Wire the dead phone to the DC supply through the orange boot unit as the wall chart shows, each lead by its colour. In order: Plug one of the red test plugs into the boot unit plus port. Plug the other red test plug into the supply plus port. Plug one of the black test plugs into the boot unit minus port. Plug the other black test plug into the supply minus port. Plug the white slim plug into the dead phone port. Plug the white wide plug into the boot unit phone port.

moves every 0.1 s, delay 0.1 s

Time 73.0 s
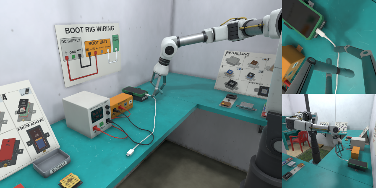C522 R513604497472595515583532454049t500553655i517510700m483510700e617513489

R492493436500471499500
R490496435500471499500
R488497436499471500500
R486497435499471500500
R485498436499471500500
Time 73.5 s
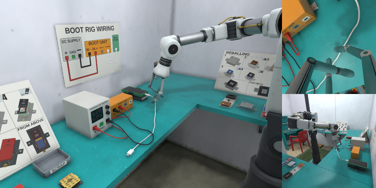C522 R508601470469595503595531493049t500553655i517510700m483510700e612512489

R485499436500471500500
R485500436500471500500e483503497
R485500436500471500500
R484500436499471500500
R483500436499471499500
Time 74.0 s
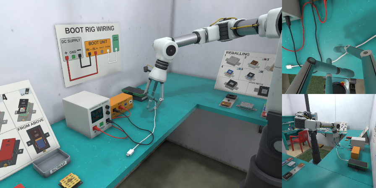C522 R502601442471595490589531534049t500553655i517510700m483510700e598514486

R483501437500471499500
R484501438500472500500
R485503442500474500500
R486504446499476500500
R487505452499478500500
